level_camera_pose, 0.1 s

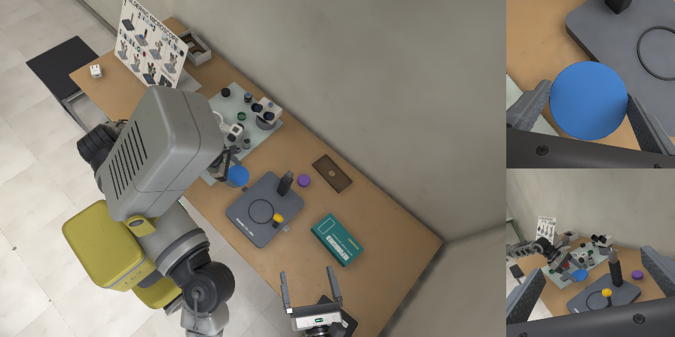R 191 810 98, -12 7 99, 99 1 12, 110. L 12 1095 497, 60 79 -8, -13 0 -99, 87. Base. Camera 1170, 6 90 43, 100 -7 0
R548703274488507599599501512110 L503774374560579492487500401087 B500500500

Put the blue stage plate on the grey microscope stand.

L512774366559579487478500402077
